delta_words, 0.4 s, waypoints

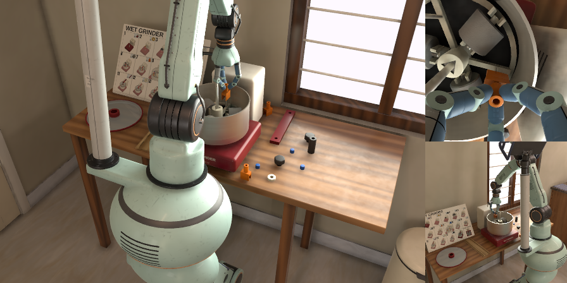R 33 753 1309, 1 100 0, 68 -1 73, 9, tips 0 -13 146, 11 6 145, -11 6 146. Base. Camera 979, -1 61 79, 100 2 0

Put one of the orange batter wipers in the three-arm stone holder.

R left 1 down 32 tipaway 1 tipright 1 close 9t500509495i488494493m513493492 B500500500
